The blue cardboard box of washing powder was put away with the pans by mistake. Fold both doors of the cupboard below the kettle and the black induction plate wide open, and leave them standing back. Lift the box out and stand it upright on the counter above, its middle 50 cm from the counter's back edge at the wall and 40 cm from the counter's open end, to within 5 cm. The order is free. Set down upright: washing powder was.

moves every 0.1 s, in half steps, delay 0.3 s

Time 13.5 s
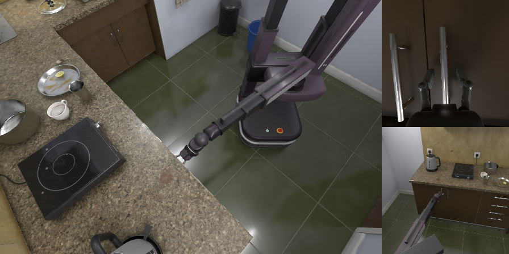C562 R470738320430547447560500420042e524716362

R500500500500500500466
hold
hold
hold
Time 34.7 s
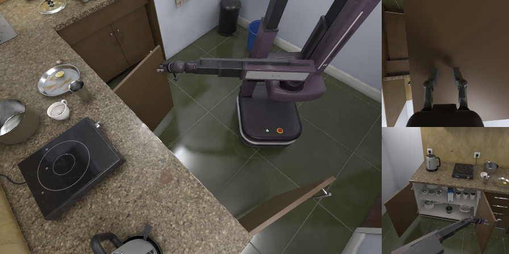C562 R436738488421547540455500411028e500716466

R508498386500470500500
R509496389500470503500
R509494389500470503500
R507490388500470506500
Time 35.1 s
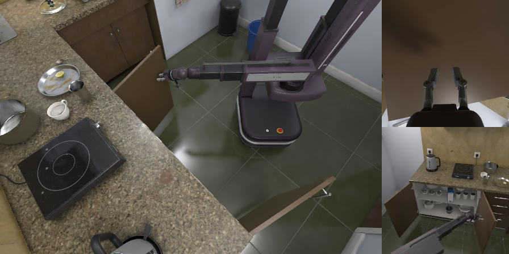C562 R437738465415547524473500404028e504716453

R506488386500470508500
R506488386500470508500
R506488389499470507500
R507488388498470509500
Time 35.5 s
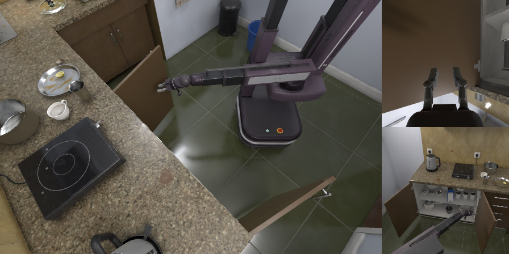C562 R439737441410543505495500400028e508716440

R509488389498470509500
R507486388499470507500
R506486389498470509500
R506486386496470507500
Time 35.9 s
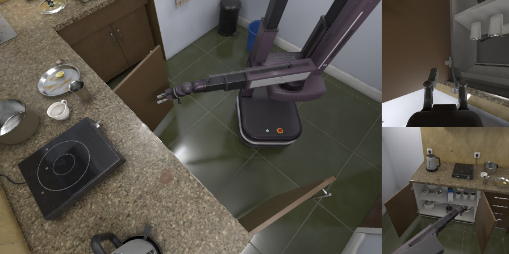C562 R441734417409538485516500401028e510716428

R506488386496468507500
R504488388496468507500
R503486389496470507500
R500488387496470507500
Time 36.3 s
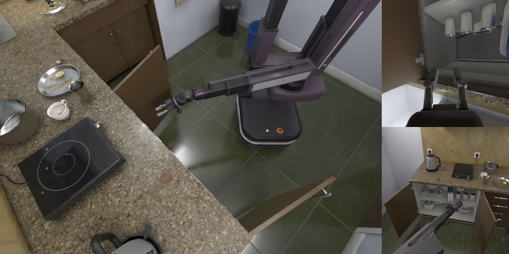C562 R442732396411534468534500406028e509716419

R494492387499468504500
R486496390499468501500
R475498399499468501500
R466500413500472500500
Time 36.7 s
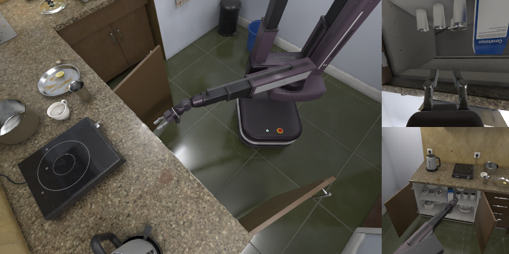C562 R443729369421528446556500417028e504716403

R463500434500476500500
R467498454500482500500
R479498476499490499500
hold
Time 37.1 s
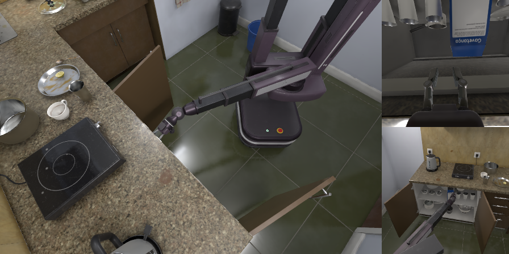C562 R437729349434528430573501431028e491716392

hold
hold
R488498484
R477498466
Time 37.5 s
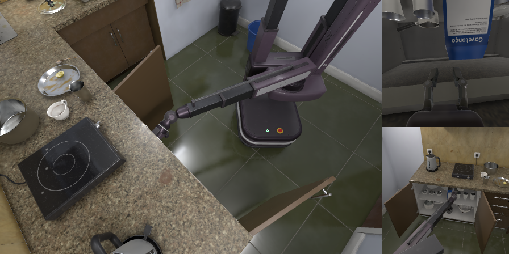C562 R434729344438527426577500436028e487716390

R471502458
R470504462503500500500
R471506466504500498500
R474510466506500497500
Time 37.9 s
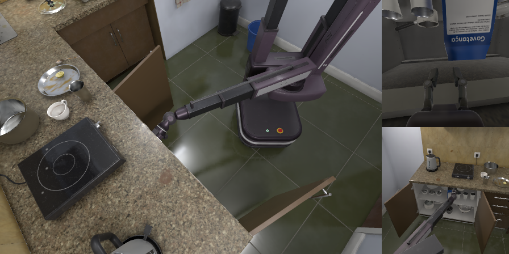C562 R431729339439527426577500436028e482716385

R477514469505500494500
R479514473507500493500
R480514477508500494500
R481514480508500494500
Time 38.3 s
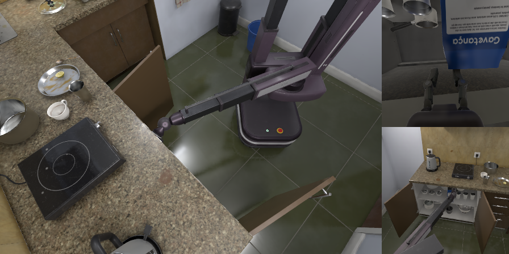C562 R425731332439531427577501436028e476716377

R485514484507500495500
R489512488507500495500
R494512492505500494500
R497510494505500494500
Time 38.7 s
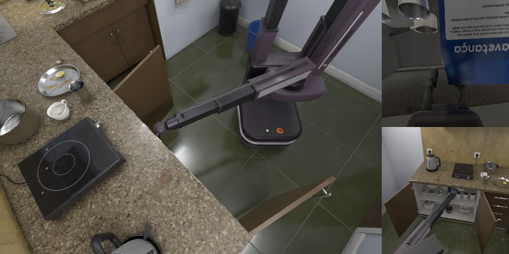C562 R420734327441537429577500436028e471716373

R498508496504500496500
R498508496504500498500
hold
R499502499501500499500
